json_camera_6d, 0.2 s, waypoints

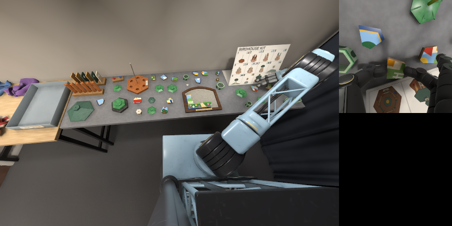R 856 -231 976, -19 42 89, -96 -25 -8, 34, tips 0 -30 158, 30 102 173, 0 27 161, -30 101 173. Base. Head -2 63. Camera 802, 0 -45 -89
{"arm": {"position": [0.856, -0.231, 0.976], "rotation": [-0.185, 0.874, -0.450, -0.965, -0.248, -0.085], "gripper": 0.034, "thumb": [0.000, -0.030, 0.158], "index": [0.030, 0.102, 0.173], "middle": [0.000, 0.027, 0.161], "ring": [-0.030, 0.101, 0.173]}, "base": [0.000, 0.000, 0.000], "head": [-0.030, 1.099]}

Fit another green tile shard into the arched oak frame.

{"arm": {"position": [0.856, -0.234, 0.969], "rotation": [-0.185, 0.874, -0.450, -0.965, -0.248, -0.085], "gripper": 0.019, "thumb": [0.000, -0.027, 0.157], "index": [0.030, 0.102, 0.173], "middle": [0.000, 0.022, 0.159], "ring": [-0.030, 0.100, 0.174]}, "base": [0.000, 0.000, 0.000], "head": [-0.028, 1.099]}
